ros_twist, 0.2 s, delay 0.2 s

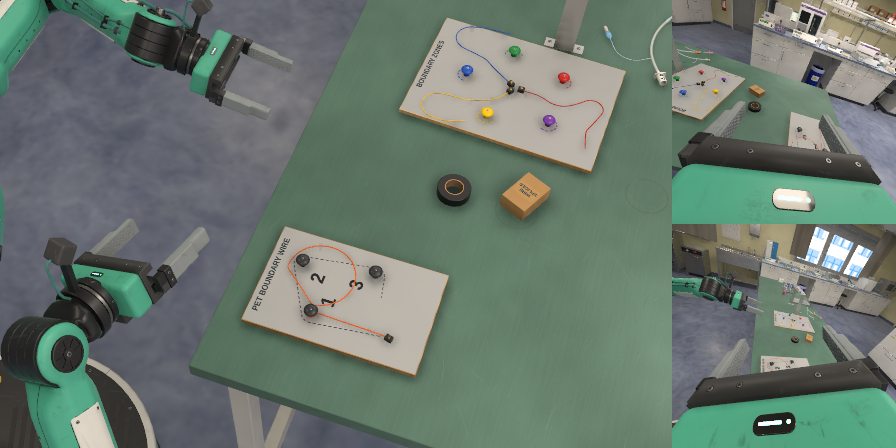R 433 -92 1245, 55 82 -16, 79 -44 43, 110. L 571 291 1092, 91 -34 -22, -32 -94 11, 110. Camera 592 -765 2212, 5 57 -82, 100 -6 2

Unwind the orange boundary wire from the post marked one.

right_twist: {linear: {x: -0.002, y: -0.010, z: 0.000}, angular: {x: 0.00, y: 0.00, z: 0.00}}
right_gripper: {position: 0.110}
left_twist: {linear: {x: 0.047, y: -0.060, z: -0.046}, angular: {x: 0.22, y: 0.33, z: -0.09}}
left_gripper: {position: 0.086}
